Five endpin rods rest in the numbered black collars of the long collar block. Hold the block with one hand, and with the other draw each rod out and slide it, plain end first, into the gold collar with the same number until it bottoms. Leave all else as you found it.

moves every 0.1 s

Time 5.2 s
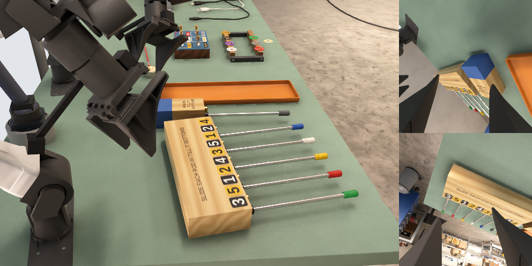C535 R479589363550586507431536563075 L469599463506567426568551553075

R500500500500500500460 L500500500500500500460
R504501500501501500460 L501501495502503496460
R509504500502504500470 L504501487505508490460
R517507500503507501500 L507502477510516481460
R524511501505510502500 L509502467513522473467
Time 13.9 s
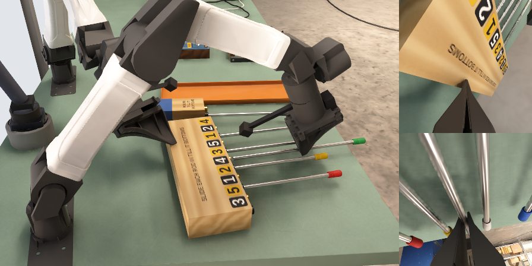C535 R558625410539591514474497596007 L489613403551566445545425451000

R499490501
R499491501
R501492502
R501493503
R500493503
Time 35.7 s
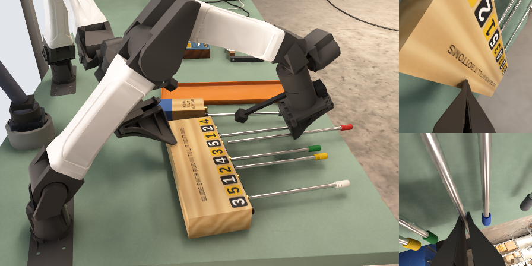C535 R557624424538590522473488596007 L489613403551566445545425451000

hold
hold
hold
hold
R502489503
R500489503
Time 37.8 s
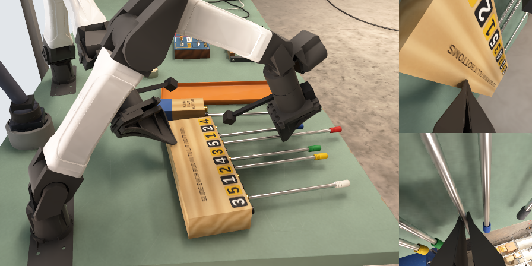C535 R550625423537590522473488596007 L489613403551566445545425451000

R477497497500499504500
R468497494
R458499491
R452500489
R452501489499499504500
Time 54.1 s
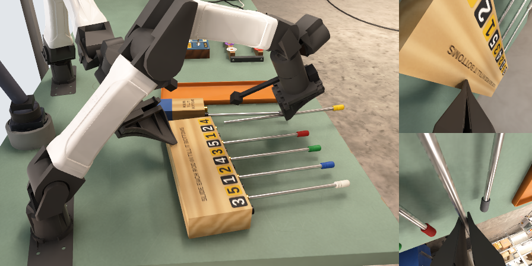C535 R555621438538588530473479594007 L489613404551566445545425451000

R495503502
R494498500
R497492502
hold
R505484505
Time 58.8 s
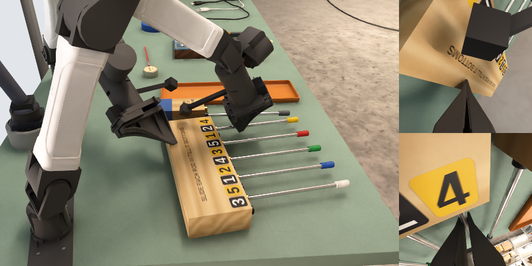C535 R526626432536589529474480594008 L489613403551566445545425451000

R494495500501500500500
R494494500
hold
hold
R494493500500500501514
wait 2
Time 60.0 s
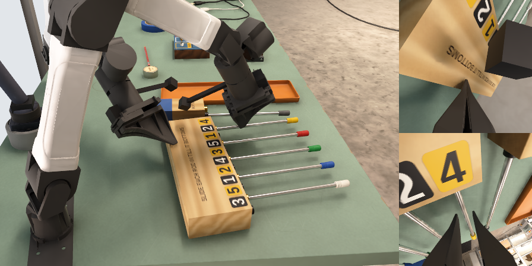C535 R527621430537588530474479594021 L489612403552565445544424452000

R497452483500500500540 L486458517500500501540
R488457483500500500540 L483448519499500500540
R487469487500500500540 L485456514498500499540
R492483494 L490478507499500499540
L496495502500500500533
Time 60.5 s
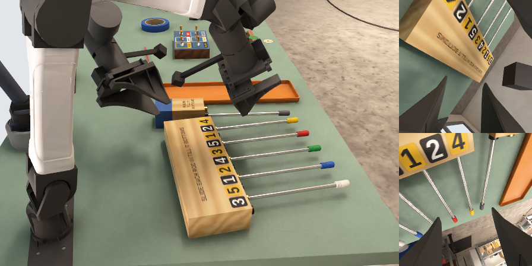C535 R524602424537588530474479594075 L483594410552565445544424452063

hold
hold
hold
hold
hold
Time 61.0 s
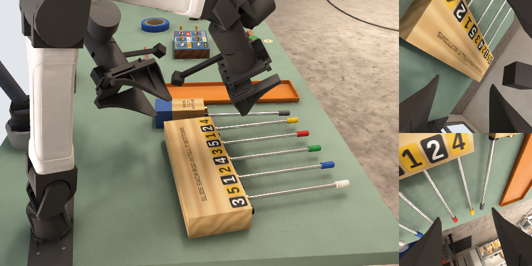C535 R524602423537588530474479594075 L483594410552565445544424452075

hold
hold
hold
hold
hold
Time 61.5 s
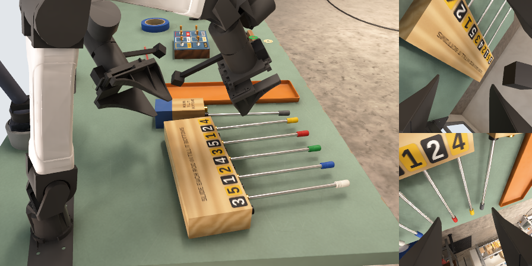C535 R524602423537588530474479594075 L483594410552565445544424452075

done
